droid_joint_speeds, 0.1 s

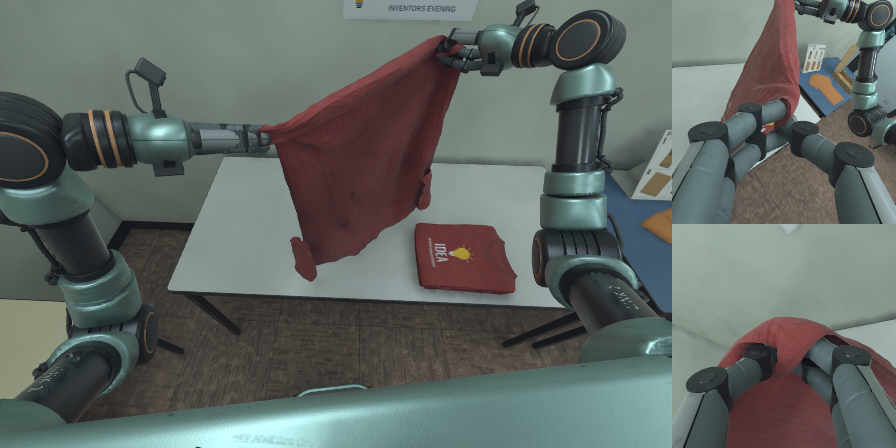R joints 45 31 95 60 -72 117, 708 -291 691, 81 47 -34, 15 -73 -66, 0, tips 0 -7 146, 12 2 147, -12 4 147. L joints 31 17 136 74 -93 113, 455 73 691, 39 -85 -35, -71 -52 47, 0, tips 0 3 145, 12 -7 147, -12 -3 146. Torso joints 938. Base. Head -6 54. Camera 127 -4 929, 58 -6 -81, -10 -100 0

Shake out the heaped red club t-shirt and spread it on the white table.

[0.01, -0.02, -0.01, -0.02, -0.01, -0.01, 1.00, 0.000, 0.000, 0.000, 0.000, 0.000, 0.000, 0.000, 0.000, 0.000, 0.00, 0.02, -0.02, 0.02, 0.02, -0.01, 1.00, 0.000, 0.000, 0.000, 0.000, 0.000, 0.000, 0.000, 0.000, 0.000, 0.000, -0.005, -0.265, 0.31, 0.00, 0.00]
